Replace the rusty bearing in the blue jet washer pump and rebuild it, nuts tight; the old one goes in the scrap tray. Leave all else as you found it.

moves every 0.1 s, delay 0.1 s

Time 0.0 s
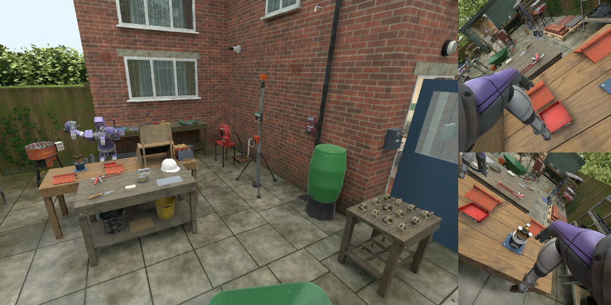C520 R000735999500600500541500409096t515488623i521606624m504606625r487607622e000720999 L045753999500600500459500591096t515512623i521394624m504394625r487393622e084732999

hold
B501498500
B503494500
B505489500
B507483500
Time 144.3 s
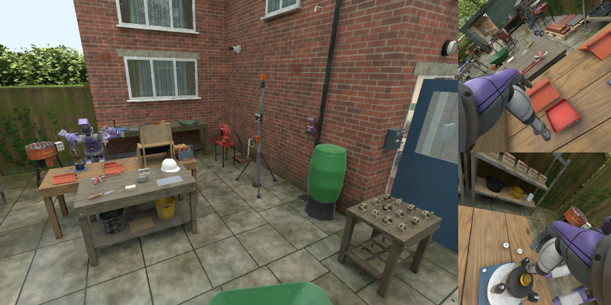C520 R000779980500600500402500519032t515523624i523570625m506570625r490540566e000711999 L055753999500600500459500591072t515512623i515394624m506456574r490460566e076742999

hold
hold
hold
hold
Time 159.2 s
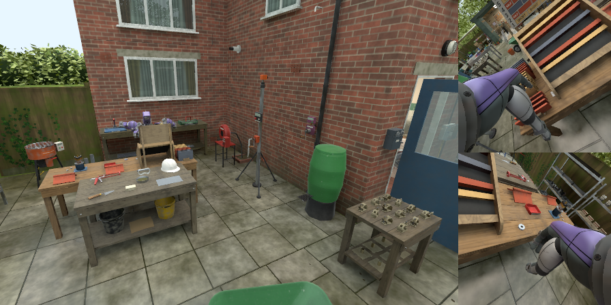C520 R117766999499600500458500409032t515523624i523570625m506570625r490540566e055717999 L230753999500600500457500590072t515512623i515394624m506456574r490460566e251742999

B500541501
B500542501
B500542501
B500542501
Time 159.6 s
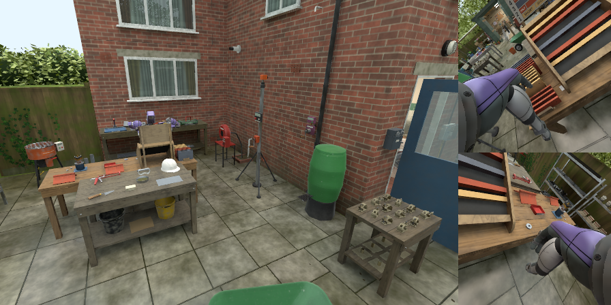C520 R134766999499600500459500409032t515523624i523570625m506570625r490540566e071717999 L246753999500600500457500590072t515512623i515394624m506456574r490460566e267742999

B500542501
B499542501
B499542501
B500543501
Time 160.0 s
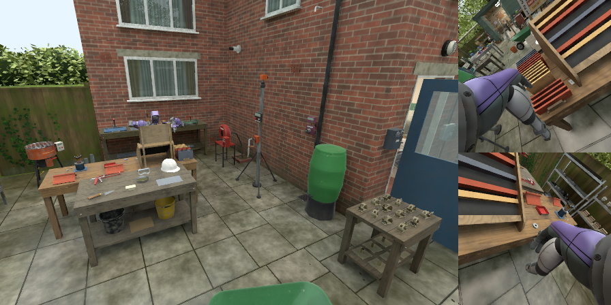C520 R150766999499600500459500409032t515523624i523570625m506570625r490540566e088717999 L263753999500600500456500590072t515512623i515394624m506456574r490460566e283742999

B500543501
B500542501
B499543501
B499543501
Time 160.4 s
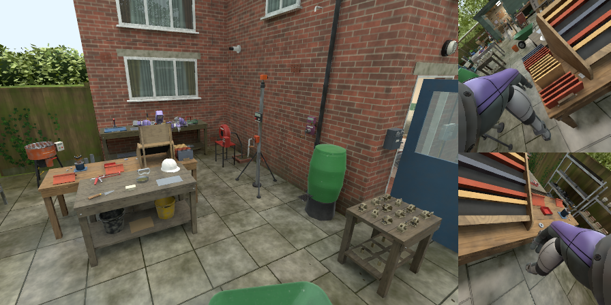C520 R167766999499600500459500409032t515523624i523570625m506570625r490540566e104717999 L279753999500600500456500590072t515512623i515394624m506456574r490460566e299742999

B500543501
B500542501
B500542501
B500541501
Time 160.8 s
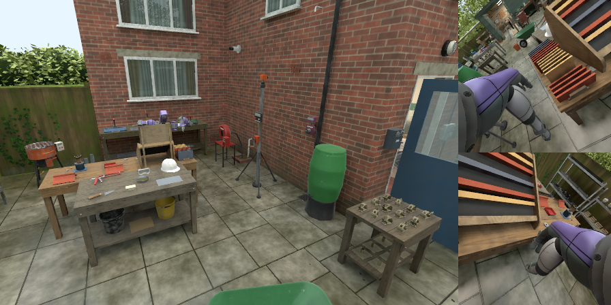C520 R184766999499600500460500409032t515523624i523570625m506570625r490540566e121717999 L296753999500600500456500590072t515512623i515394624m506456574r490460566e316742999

B500541501
B500542501
B499542501
B499542501
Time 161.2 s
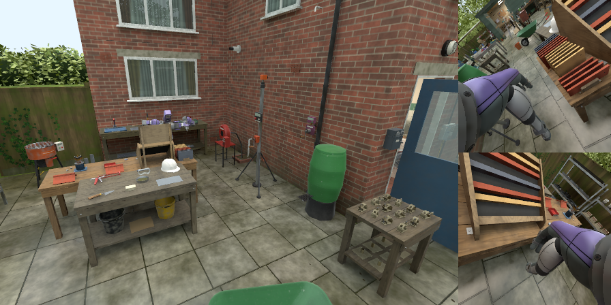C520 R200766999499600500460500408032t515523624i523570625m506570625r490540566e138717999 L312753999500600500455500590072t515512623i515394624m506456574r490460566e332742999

B500540501
B500540501
B500541500
B500541500
